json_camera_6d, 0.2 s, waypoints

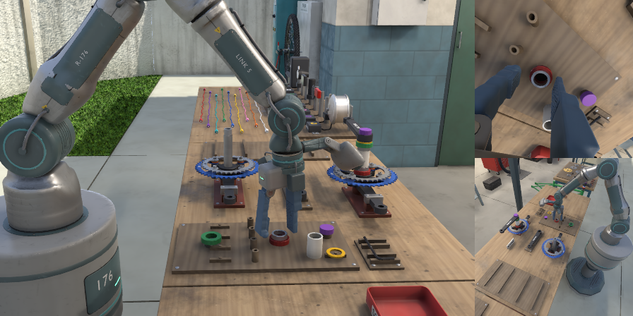R 113 147 1078, 6 94 34, 92 -19 34, 57. Base. Camera 513, 0 -95 -32
{"arm": {"position": [0.113, 0.147, 1.078], "rotation": [-0.380, -0.294, 0.877, 0.923, -0.186, 0.337], "gripper": 0.057}, "base": [0.000, 0.000, 0.000]}

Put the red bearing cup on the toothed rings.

{"arm": {"position": [0.113, 0.158, 1.081], "rotation": [-0.380, -0.294, 0.877, 0.923, -0.187, 0.337], "gripper": 0.051}, "base": [0.000, 0.000, 0.000]}
